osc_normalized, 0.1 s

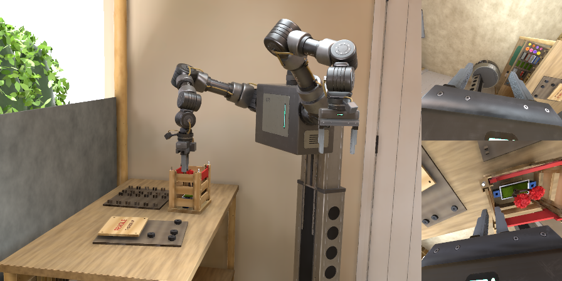R 495 -114 192, -1 -1 -100, -60 -80 1, 16. L 280 611 383, -1 0 -100, 89 -46 -1, 80. Base. Camera 1182 1769 618, -39 -91 -15, -92 39 2

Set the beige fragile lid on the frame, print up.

[0.000, 0.002, 0.079, 0.000, 0.000, 0.000, 0.71, 0.000, 0.000, 0.000, 0.000, 0.000, 0.000, -0.45, 0.000, 0.000, 0.000]
